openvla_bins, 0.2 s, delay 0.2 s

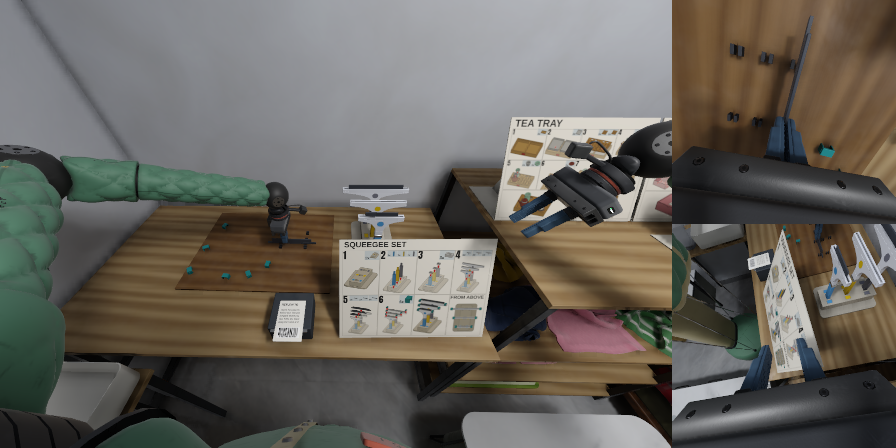R 396 0 474, -62 57 54, 2 -68 73, 36. L -200 59 879, 0 73 68, -3 68 -73, 3. Base. Camera 699, 0 -73 -68

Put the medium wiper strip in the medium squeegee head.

128 128 128 128 128 128 83 129 119 120 128 128 128 0 128 128 128
